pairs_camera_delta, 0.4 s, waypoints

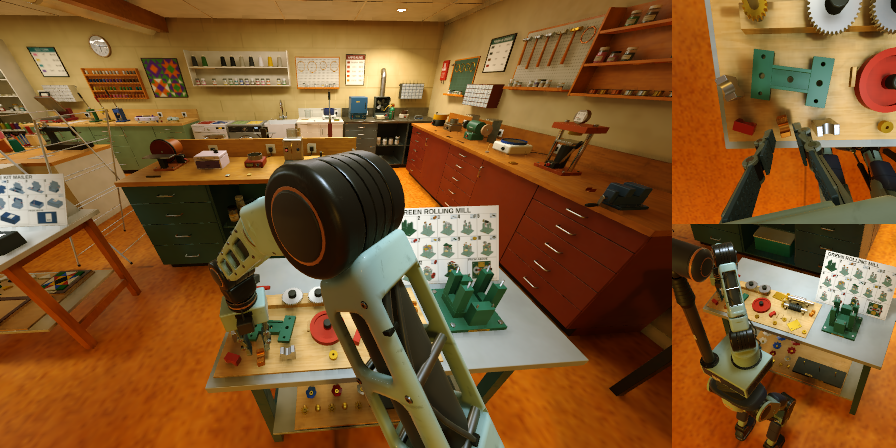R -212 327 605, -1 85 53, 95 -16 26, 33. Base. Camera 679, 0 -84 -54

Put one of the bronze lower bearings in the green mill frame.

position x=+0 y=+38 z=+24 rotation rx=+0.1 ry=-0.1 rz=+0.1 grip=-1 | base forward=+0 left=+0 turn_left=+0.0
